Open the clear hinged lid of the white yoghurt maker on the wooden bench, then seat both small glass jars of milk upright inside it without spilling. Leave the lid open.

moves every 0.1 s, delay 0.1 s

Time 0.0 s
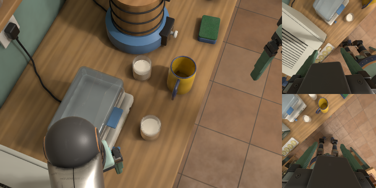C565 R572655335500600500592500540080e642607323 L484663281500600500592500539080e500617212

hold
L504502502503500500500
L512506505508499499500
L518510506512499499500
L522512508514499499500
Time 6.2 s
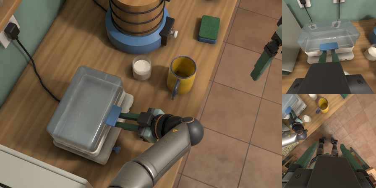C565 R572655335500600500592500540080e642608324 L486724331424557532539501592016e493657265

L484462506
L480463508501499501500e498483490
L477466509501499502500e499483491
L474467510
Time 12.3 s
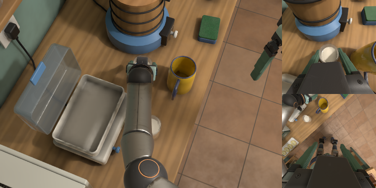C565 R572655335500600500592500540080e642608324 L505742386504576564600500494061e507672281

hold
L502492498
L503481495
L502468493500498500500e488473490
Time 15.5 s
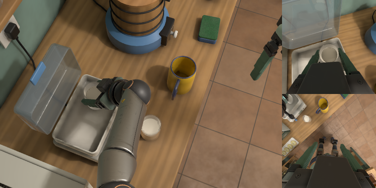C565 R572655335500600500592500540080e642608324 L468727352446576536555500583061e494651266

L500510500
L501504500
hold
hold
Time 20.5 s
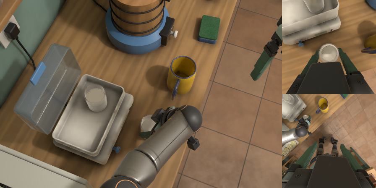C565 R572655335500600500592500540080e642608323 L510744333465591524557500582062e495655269

hold
L500490499
L500478497
L498465497501499500500
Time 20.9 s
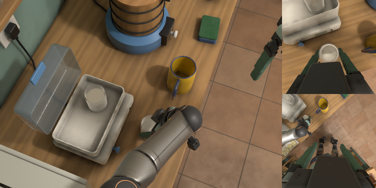C565 R572655335500600500592500540080e642608324 L510743332466591523557500582062e495654268

L494459497501498501500e496480487
L486457497500496501500e496479485
L477460497500494500500e496482483
L468465497500491500500
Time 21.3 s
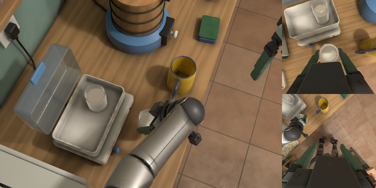C565 R572655335500600500592500540080e642608324 L508726331464591523554500584062e493646262

L461470498500490501500
L455475498500488501500
L452480497500487500500
L452487497500486500500e499498496
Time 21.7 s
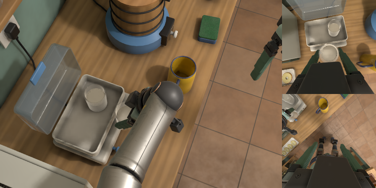C565 R572655335500600500592500540080e642608324 L491713331461591517541500591062e491642255

L450494495500484501500
L454506496500486501500
L459516496500490500500
L469518497500495500500
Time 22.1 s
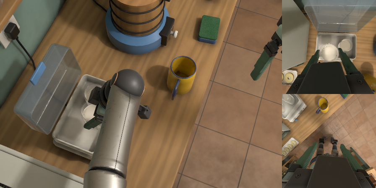C565 R572655335500600500592500540080e642608324 L470711329459591508520500598062e490644255

L481516499501498501500
L492509500
L498503500
hold
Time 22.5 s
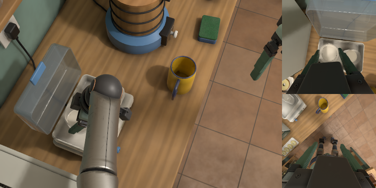C565 R572655335500600500592500540080e642608324 L460718329458591507515499599062e490648256

hold
L501511500499500500500e501502503
L501522500e502504508
L501525500
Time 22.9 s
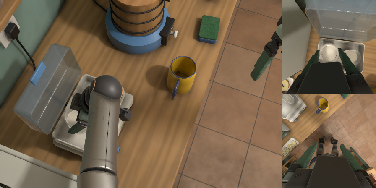C565 R572655335500600500592500540080e642608324 L460719329458591506515500599062e490648257

L501523500
L501517500
L500511500
L500504500
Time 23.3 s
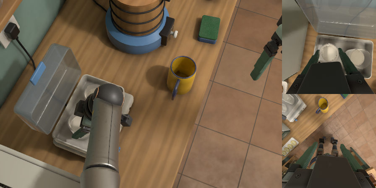C565 R572655335500600500592500540080e642608324 L460730329458591506515500599062e491652259

hold
hold
L500501500
L500501500499500499512
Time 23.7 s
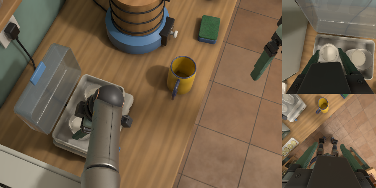C565 R572655335500600500592500540080e642608324 L460731329458590506515500599062e491652259

hold
hold
hold
hold
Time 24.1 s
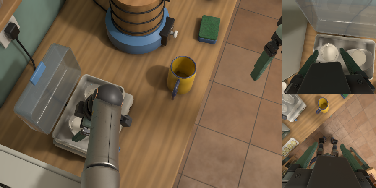C565 R572655335500600500592500540080e642608324 L460731329459591505515501599074e491652259

hold
L501498500
L504489500
L508479499500500500505
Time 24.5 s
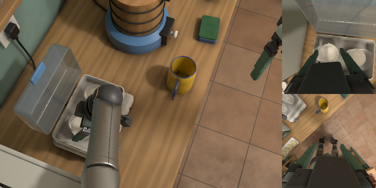C565 R572655335500600500592500540080e642608324 L460731329459591505515501599074e491652259

L513471498
L518467497
L527467497e501482493
L535469496500500500500e502482495
